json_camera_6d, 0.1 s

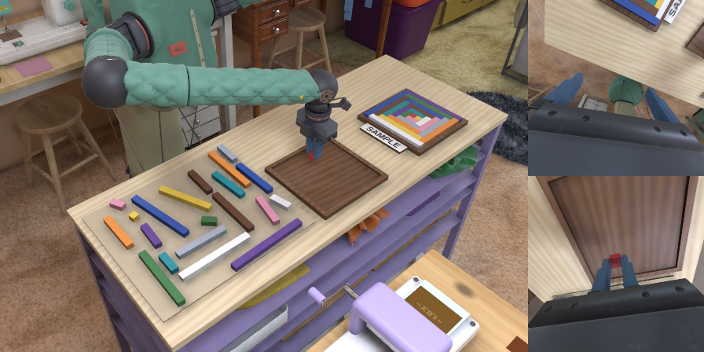R 137 -66 1409, -1 74 68, 63 53 -56, 19. L 295 -519 1600, 0 74 67, -64 52 -57, 110. Camera 983, 0 -74 -67
{"right": {"position": [0.137, -0.066, 1.409], "rotation": [0.773, -0.423, 0.472, 0.634, 0.529, -0.564], "gripper": 0.019}, "left": {"position": [0.295, -0.519, 1.600], "rotation": [0.769, 0.430, -0.473, -0.639, 0.516, -0.570], "gripper": 0.110}}

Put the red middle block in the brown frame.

{"right": {"position": [0.165, -0.056, 1.413], "rotation": [0.774, -0.425, 0.470, 0.633, 0.524, -0.569], "gripper": 0.015}, "left": {"position": [0.294, -0.519, 1.600], "rotation": [0.769, 0.430, -0.473, -0.639, 0.515, -0.571], "gripper": 0.110}}
